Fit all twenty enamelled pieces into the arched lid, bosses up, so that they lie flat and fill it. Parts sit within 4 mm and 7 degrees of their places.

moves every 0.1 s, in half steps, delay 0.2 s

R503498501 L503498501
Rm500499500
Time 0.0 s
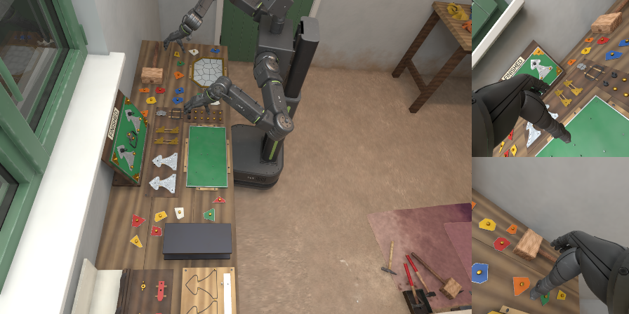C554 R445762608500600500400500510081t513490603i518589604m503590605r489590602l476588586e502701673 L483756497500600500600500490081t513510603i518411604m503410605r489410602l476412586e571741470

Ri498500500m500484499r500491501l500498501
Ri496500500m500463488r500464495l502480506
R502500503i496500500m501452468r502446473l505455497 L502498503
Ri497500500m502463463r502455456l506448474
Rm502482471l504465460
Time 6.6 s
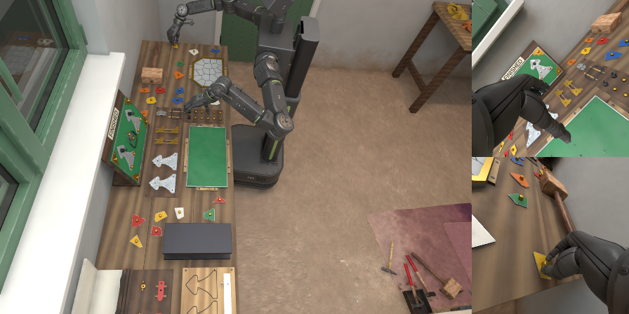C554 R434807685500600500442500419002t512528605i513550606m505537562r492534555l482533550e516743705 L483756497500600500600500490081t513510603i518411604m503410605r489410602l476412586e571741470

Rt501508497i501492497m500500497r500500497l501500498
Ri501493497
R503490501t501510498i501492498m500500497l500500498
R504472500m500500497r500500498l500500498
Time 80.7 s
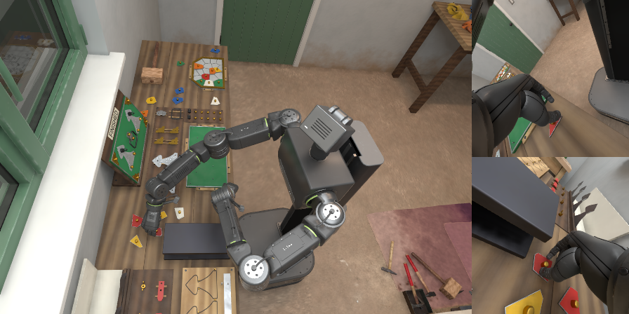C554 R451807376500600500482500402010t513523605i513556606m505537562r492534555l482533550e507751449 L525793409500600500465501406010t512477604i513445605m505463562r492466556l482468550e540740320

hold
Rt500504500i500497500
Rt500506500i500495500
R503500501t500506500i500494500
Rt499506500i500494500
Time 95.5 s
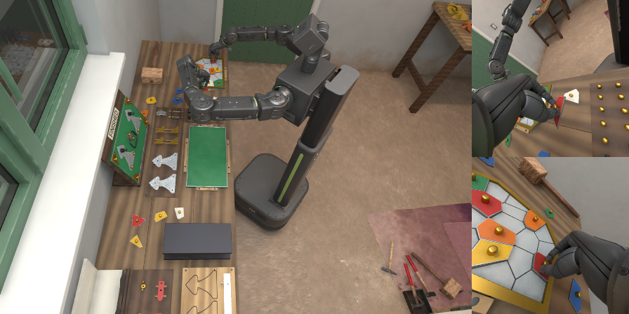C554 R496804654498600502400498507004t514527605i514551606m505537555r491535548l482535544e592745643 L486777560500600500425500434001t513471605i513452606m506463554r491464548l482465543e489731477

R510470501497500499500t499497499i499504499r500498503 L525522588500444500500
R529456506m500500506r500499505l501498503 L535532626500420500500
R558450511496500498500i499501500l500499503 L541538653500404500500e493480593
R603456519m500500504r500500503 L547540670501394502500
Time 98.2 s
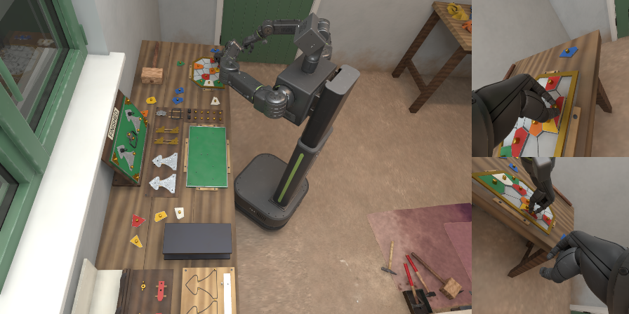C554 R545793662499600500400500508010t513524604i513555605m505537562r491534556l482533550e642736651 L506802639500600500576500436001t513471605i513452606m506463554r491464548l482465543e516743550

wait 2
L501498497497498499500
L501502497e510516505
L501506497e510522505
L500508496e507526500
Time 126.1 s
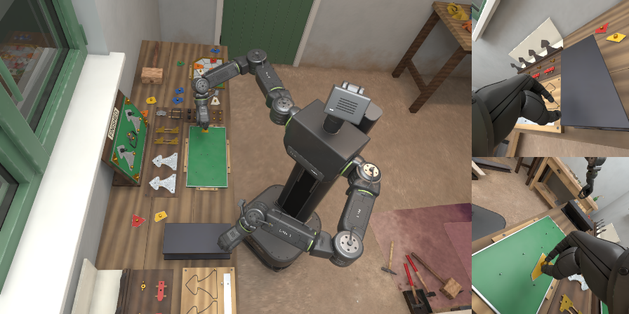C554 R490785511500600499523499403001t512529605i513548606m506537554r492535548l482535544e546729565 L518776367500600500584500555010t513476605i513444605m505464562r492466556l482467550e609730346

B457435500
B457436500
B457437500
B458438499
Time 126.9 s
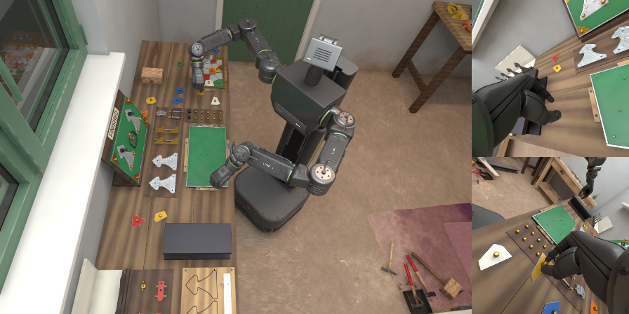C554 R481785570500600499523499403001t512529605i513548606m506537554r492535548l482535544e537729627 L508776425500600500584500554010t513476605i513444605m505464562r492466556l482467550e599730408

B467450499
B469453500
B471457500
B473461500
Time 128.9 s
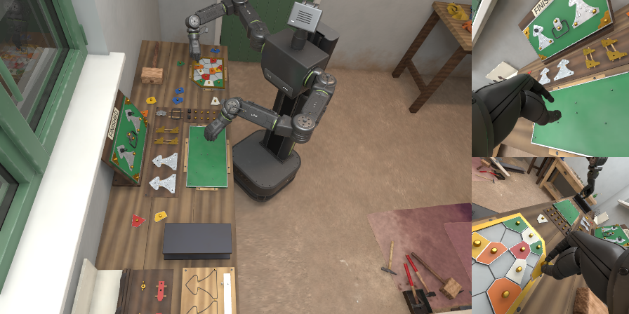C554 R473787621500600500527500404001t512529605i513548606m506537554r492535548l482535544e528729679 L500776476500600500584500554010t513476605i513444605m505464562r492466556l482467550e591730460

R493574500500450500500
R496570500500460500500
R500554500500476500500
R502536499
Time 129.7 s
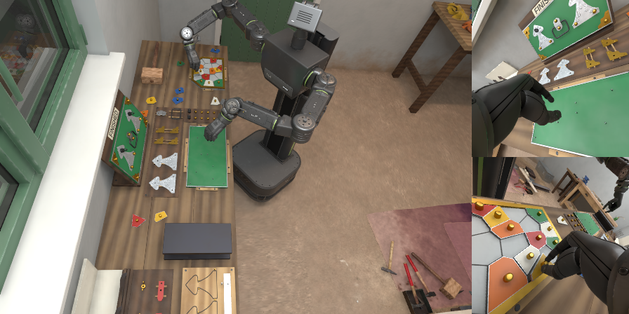C554 R472801621500600500553499415001t512529605i513548606m506537554r492535548l482535544e516729673 L500777476500600500584500554010t513476605i513444605m505464562r492466556l482467550e591730460

hold
R502498499
hold
R502500499496502498500
R503500498492502495500
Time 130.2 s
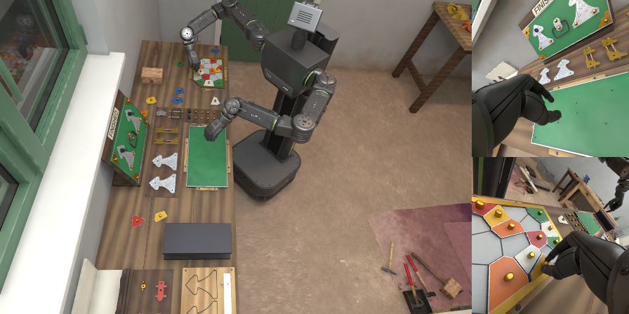C554 R472802621500600500553500415001t512529605i513548606m506537554r492535548l482535544e516729673 L500777476500600500584500554010t513476605i513444605m505464562r492466556l482467550e591730460

R503500498492502495500
R503502498
R503504501
R503506501
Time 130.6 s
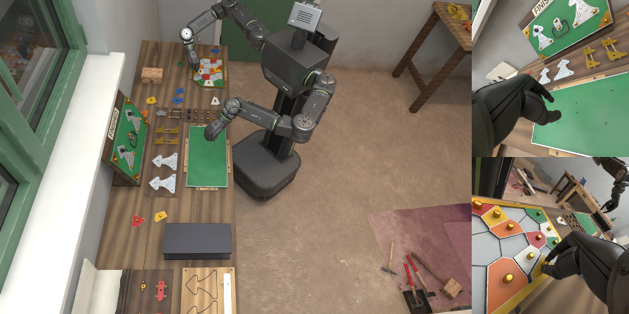C554 R472802621502600496552496415001t512529605i513548606m506537554r492535548l482535544e516730673 L500777477500600500584500554010t513476605i513444605m505464562r492466556l482467550e591730460

R501506502
R502506503
hold
hold
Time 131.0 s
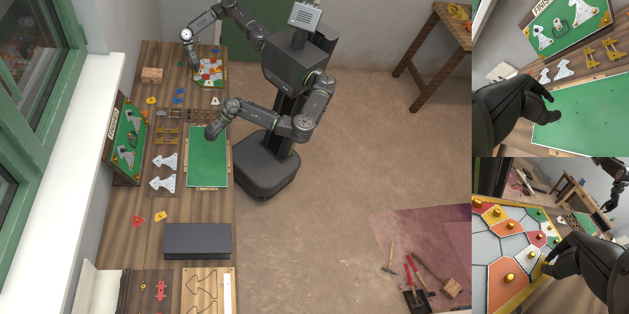C554 R472803621502600496552496414001t512529605i513548606m506537554r492535548l482535544e515730673 L500777476500600500584500554010t513476605i513444605m505464562r492466556l482467550e591730460

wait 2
Rt501504499i501496499
R502500499t500499500i500499500
Ri500501500
Rt500498500i500501500
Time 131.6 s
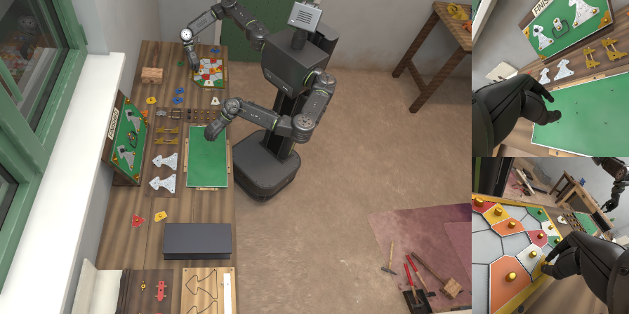C554 R472804621502600496552496415002t512528605i513549606m506537554r492535548l482535544e515730673 L500777476500600500584500554010t513476605i513444605m505464562r492466556l482467550e591730460

Rt500498500i500502500
R503496501t500497500i499503500
R502486499t500495500i499507499m500499502r500500502l500500501
R499474494503502501500t500498500i499505499m500498503r500500503l500500502
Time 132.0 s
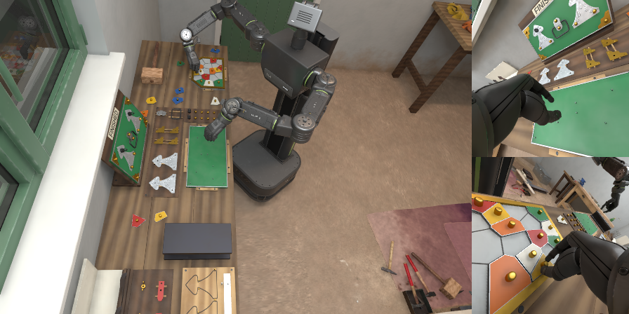C554 R472804621502600496552496415006t512525605i513551606m506537554r492535548l482535544e515730673 L500777476500600500584500554010t513476605i513444605m505464562r492466556l482467550e591730460

R485462476504516502500m500500506r500499503l501498504
R467458450507532503500i500501500m500500505r500500502l500499503
R439466411507560503500r500500502
R413480373504582502500r500500502l500500501
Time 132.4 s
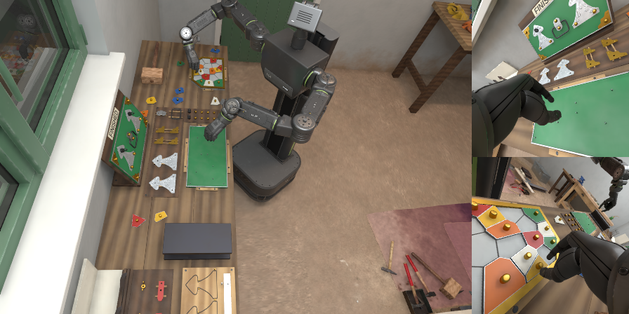C554 R470799619501600498546498411010t512524605i512555605m506536559r492535552l482533547e515729673 L500776477500600500584500554010t513476605i513444605m505464562r492466556l482467550e591730460

R395490344501600502500m500500502l500500501
R384494329501610502500r500500502
R382496321498614501500l500500501
R380494318498616504500
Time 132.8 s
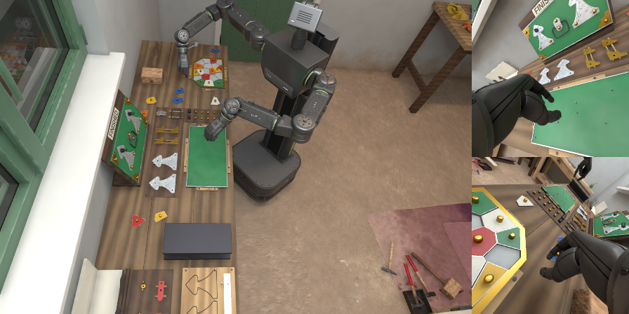C554 R454797598501600502501502400009t512524605i513556605m506536562r492535554l482534549e505730666 L500777476500600500584500554010t513476605i513444605m505464562r492466556l482467550e591730460

R381494315496618505500r500499501l501499501
R378494314496618505500r500499501e399532349
R378494314494618506500e401526319
R377494317497616507500e415522292
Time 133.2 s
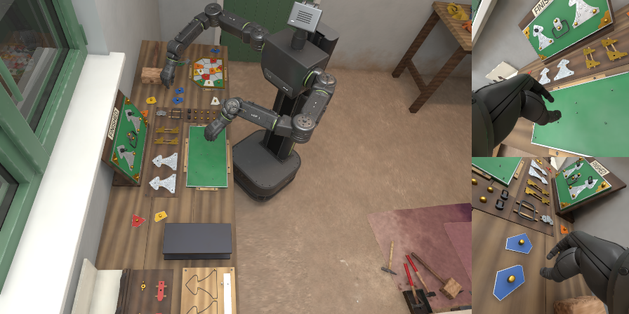C554 R433797568503600502437503422009t512524605i513555605m506536562r492534555l482533550e489735649 L500776477500600500584500554010t513476605i513444605m505464562r492466556l482467550e591729460

R385494331498610508500
R400498350500598507500
R428520389500574507500
R456540428501548506500
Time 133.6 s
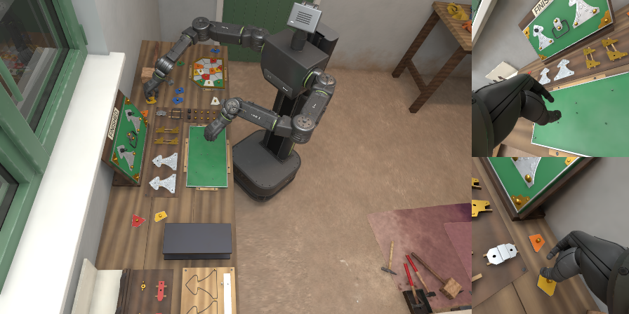C554 R417797545503600500407502463009t512524605i513555605m506536562r492534555l482533550e478739617 L500777476500600500584500554010t513476605i513444605m505464562r492466556l482467550e591730460

R480552463500526504500
R493552485
R498538497
hold
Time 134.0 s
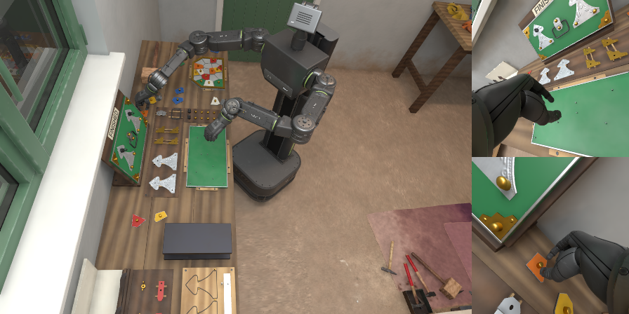C554 R411804535501600500401501483009t512524605i513555605m506536562r492534555l482533550e478743600 L500777476500600500584500554010t513476605i513444605m505464562r492466556l482467550e591730460

hold
hold
hold
hold
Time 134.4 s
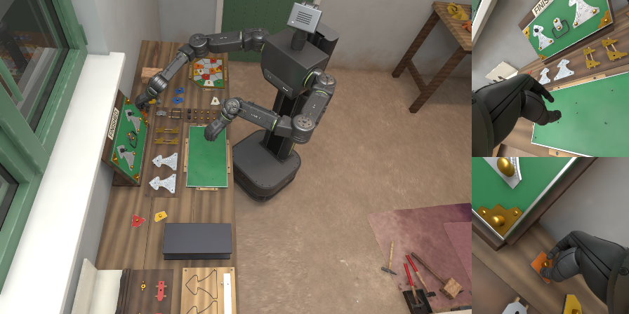C554 R411807535500600500401500483009t512524605i513555605m506536562r492534555l482533550e478745599 L500777476500600500584500554010t513476605i513444605m505464562r492466556l482467550e591730460

Rt500506500i500494500
hold
Ri501494500
Rt500506500i501494500
Rt500502499i500497499
Rt501506498i501494498m500501499r500500499
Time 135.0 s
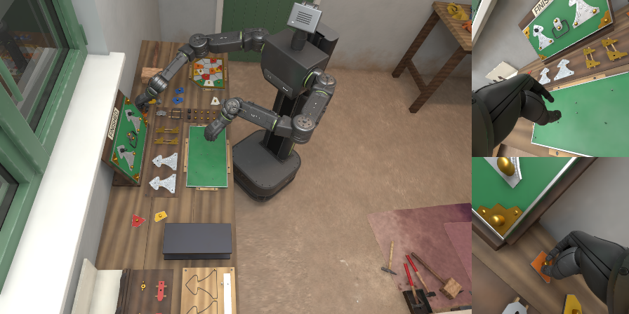C554 R410807535500600500401500483002t512529605i513550606m506536562r492534555l482533550e478745599 L500777476500600500584500554010t513476605i513444605m505464562r492466556l482467550e591730460

Rt501508497i501492497m500500497r500500497l500500498
hold
R504486502t501509497i501492497m500500497l501500498
R505468504m500500497r500500498l501500498
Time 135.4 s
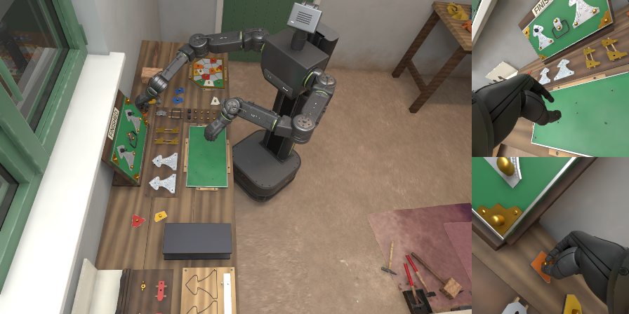C554 R410807535500600500401500484001t512530604i513549606m506536561r492534554l482533549e478745599 L500777476500600500584500554010t513476605i513444605m505464562r492466556l482467550e591730460

R512442516500494500500t501508498r500500498
R527418537500486500500
R549414573500470500500m500500497r500500498l500500498e499452625
R574432614500454500500
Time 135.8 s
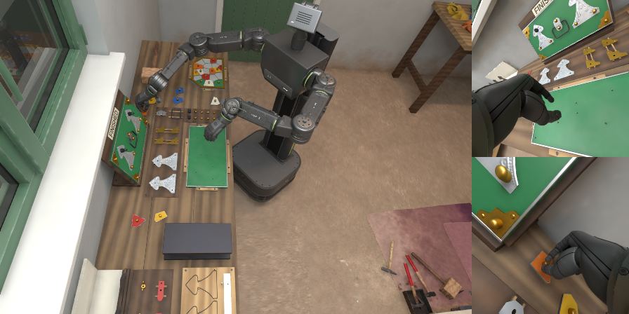C554 R411802536500600500402500482000t512530604i513549605m506536557r492534551l483533547e477742604 L500777476500600500584500554010t513476605i513444605m505464562r492466556l482467550e591730460

R596458650500442500500
R611480671502432499500
R619490680502428499500m500501499r500501499l500501499
R621496684501426497500
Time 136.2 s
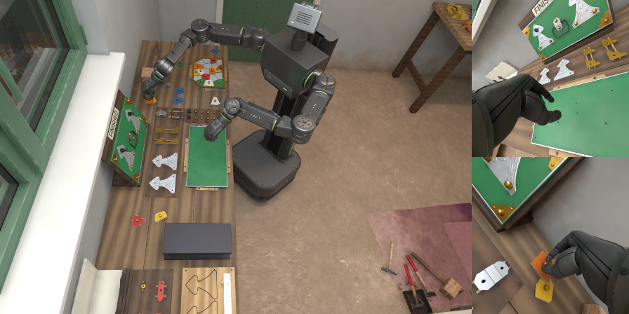C554 R421792553499600500408499460000t512530605i513549605m506537555r492534550l482533545e481736633 L500777476500600500584500554010t513476605i513444605m505464562r492466556l482467550e591730460

R622498686501426497500
R621498684499426498500
R621496684499426498500i501492498r499501499l500501500e647470630
R619496685499426498500e653480608
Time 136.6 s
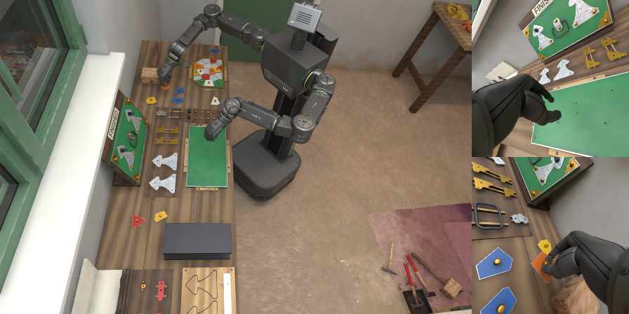C554 R440792581500600501430500428001t512530605i513549605m506538554r492534549l482534544e500732662 L500776477500600500584500554010t513476605i513444605m505464562r492466556l482467550e591730460

R619496685499426498500e653498590
R620498682499426498500
R622498681497424499500
R622500681496424498500
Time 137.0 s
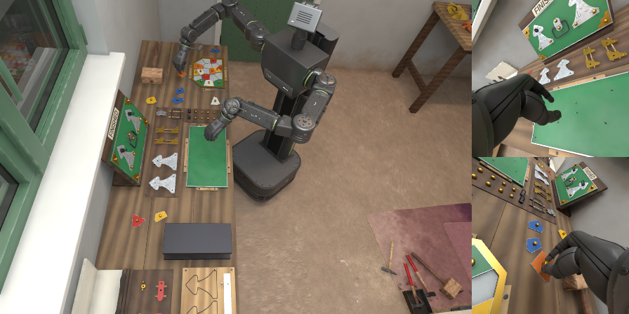C554 R460792614499600501467501406001t512530605i513549606m506537554r491535548l482535544e524730677 L500777477500600500584500554010t513476605i513444605m505464562r492466556l482467550e591730460

R615500674496426498500
R607502660498432497500e576460513
R588512629499446498500e540442504
R562532591501462497500e511440498
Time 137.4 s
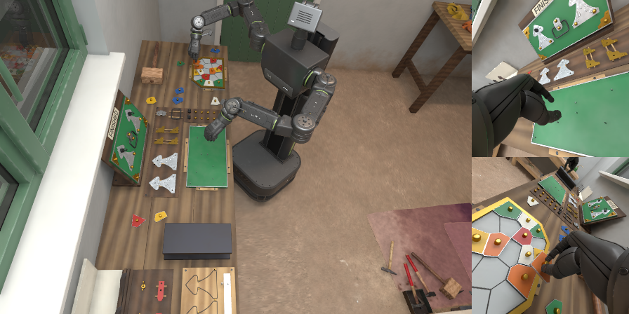C554 R478792640499600500506500400001t512530605i513549606m506537554r491535548l482535544e543731682 L500776477500600500584500554010t513476605i513444605m505464562r492466556l482467550e591730460

R537546553502478499500e485458495
R517554527e474478495
R508544514e476490496
hold
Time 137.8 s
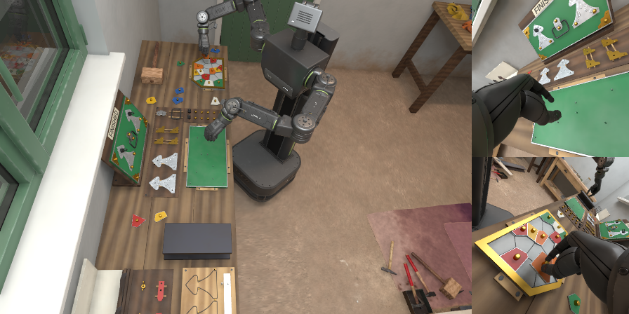C554 R485797651500600499521499402001t512530605i513549606m506537554r491535548l482535544e543723682 L500777476500600500584500554010t513476605i513444605m505464562r492466556l482467550e591730460

hold
R504502500
hold
hold
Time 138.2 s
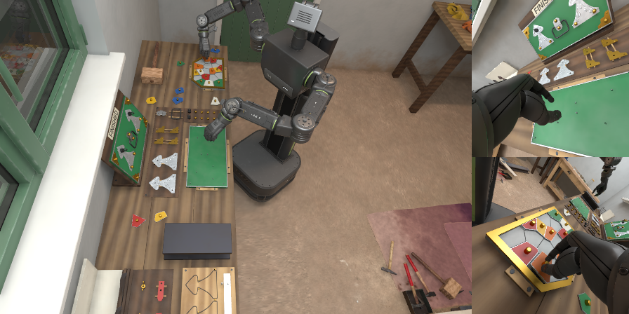C554 R485802653500600500522500403001t512530605i513549606m506537554r491535548l482535544e542723682 L500777477500600500584500554010t513476605i513444605m505464562r492466556l482467550e591730460

hold
R503498501497494499500
R501498502495488499500
R501500502
R501502502
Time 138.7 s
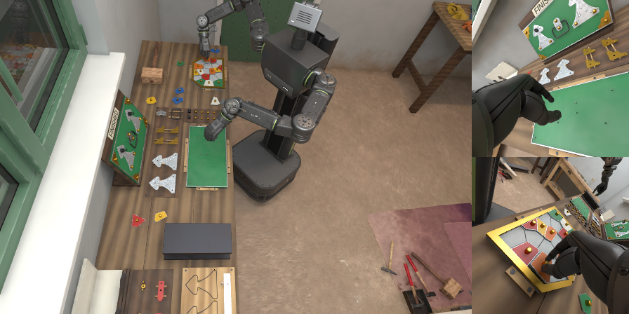C554 R486802652500600499525499403001t512530605i513549606m506537554r491535548l482535544e541723682 L500777476500600500584500554010t513476605i513444605m505464562r492466556l482467550e591730460

R503506501
R504506500
R503506501
R504506502
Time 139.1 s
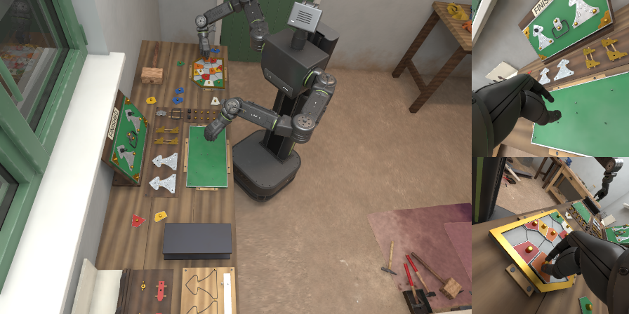C554 R486803653501600498528498404001t512530605i513549606m506537554r491535548l482535544e540724682 L500777477500600500584500554010t513476605i513444605m505464562r492466556l482467550e591730460

hold
hold
hold
R503498501
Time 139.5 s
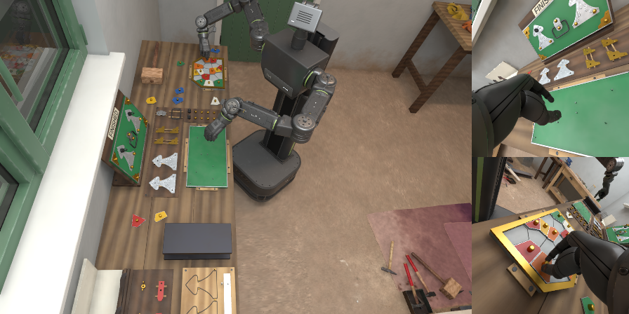C554 R486804653501600498528498404001t512530605i513549606m506537554r491535548l482535544e540725682 L500777476500600500584500554010t513476605i513444605m505464562r492466556l482467550e591730460

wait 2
R503500501500498500500t501504499i501496499
Rt499500500i500499500
R503500501t500499500i500501500
Rt500498500i500502500
Rt500498500
R503496501t500497500i499503500
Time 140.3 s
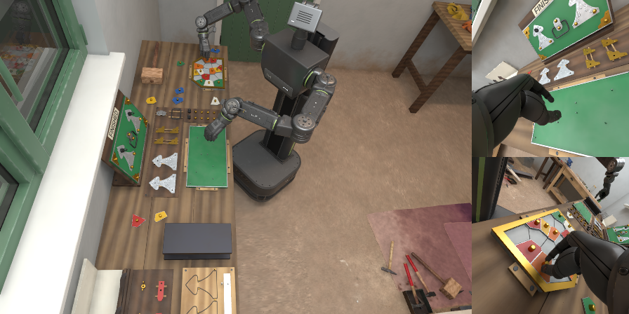C554 R486804653501600498528497404004t512528605i513551606m506537554r491535548l482535544e540725682 L500777476500600500584500554010t513476605i513444605m505464562r492466556l482467550e591730460

R502486499t500495500i499505500m500500502r500499502l500499502
R499472494503500501500t500496500r500499504l500498503
R485460476503502501500i500502499m500498504r500499503l500499502
R469456453503506501500m500498504l500500501
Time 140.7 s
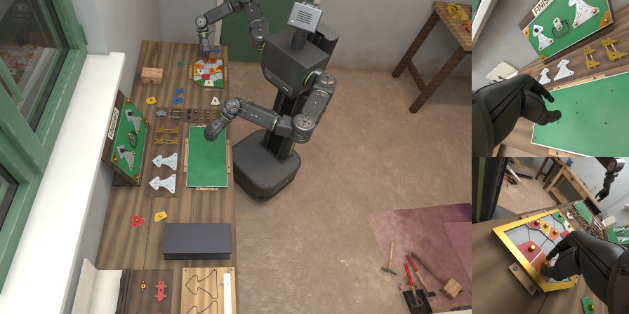C554 R486802653501600498528498404009t512524605i512555606m506537555r491534550l482534546e540724682 L500777477500600500584500554010t513476605i513444605m505464562r492466556l482467550e591730460

R441466414503508501500m499500503r500500502l501500501
R415480383501512502500m499500502
R396492355501514502500m500500502l500500501
R387496342501514502500m500500502r500500502l500500501
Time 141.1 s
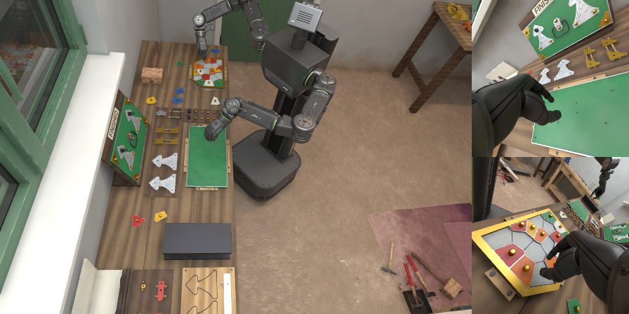C554 R476797640501600500524500403010t512523605i513555605m505536559r491534553l482533547e534723680 L500776476500600500584500554010t513476605i513444605m505464562r492466556l482467550e591730460

R383496335499514503500m500500502l500500501
R383496330498514501500r500500502l501499502
R381498331498516501500m500501502l500500501
R380498330499516503500l500500501
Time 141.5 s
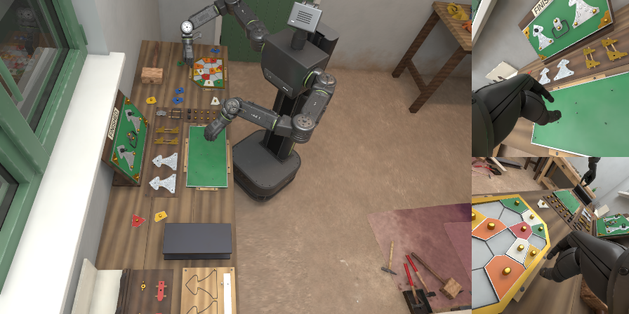C554 R460797619501600501518500402010t512523605i513555605m505536561r491534555l482533549e514727672 L500777477500600500584500554010t513476605i513444605m505464562r492466556l482467550e591730460

R380498330499516503500l500500501
R380498330499516503500
R381498331499516503500
R384498332499516503500e406534335
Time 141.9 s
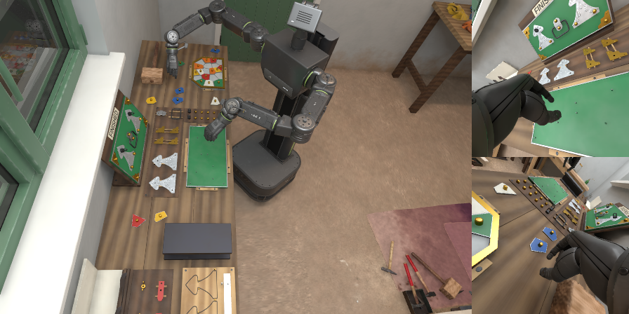C554 R438797590501600500509500400010t512523605i513555605m505537563r491534555l482532550e494734655 L500777476500600500584500554010t513476605i513444605m505464562r492466556l482467550e591730460

R393498343499514503500e419528325
R404504362499512503500e442522327
R430522397500510504500
R455542434
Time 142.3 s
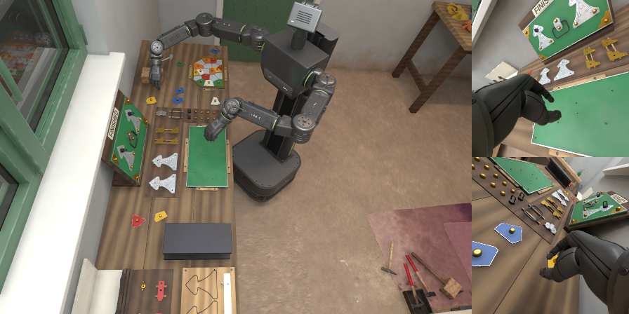C554 R423797569502600500503500400010t512523605i513555605m505537563r491534555l482532550e481739630 L500777476500600500584500554010t513476605i513444605m505464562r492466556l482467550e591730460

R478552467
R490552487
R498536497
hold
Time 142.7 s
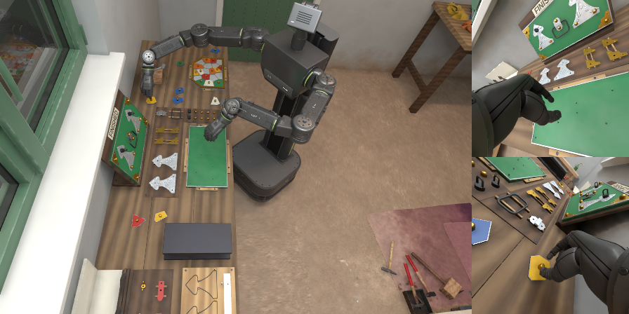C554 R416805560500600500500500400010t512523605i513555605m505537563r491534555l482532550e478743616 L500776477500600500584500554010t513476605i513444605m505464562r492466556l482467550e591730460

hold
hold
hold
Rt501504499i500498500
